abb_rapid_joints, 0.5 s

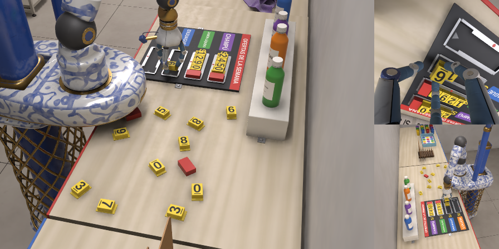R joints -65 28 -12 133 16 21 -51, 252 263 62, -1 -1 -100, 0 100 -1, 47, tips 0 -38 147, 25 11 149, -26 12 149. Torso joints 584. Base. Camera 601 -959 945, -17 71 -68, 97 22 0
MoveAbsJ [-65.0,27.7,-12.3,133.4,16.3,20.7,-51.3], vmax, fine, tool0;
g_MoveTo 47.1;
Set_thumb [0.0,-38.4,146.6];
Set_index [25.4,11.4,149.3];
Set_middle [-25.8,11.7,149.3];
Set_torso [583.7];
Set_base [0.0,0.0,0.0];

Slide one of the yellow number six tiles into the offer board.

MoveAbsJ [-63.8,28.7,-11.2,133.4,17.1,19.6,-52.0], vmax, fine, tool0;
g_MoveTo 32.6;
Set_thumb [0.0,-37.6,146.6];
Set_index [13.7,9.5,146.3];
Set_middle [-14.2,9.7,146.4];
Set_base [0.0,0.1,0.0];
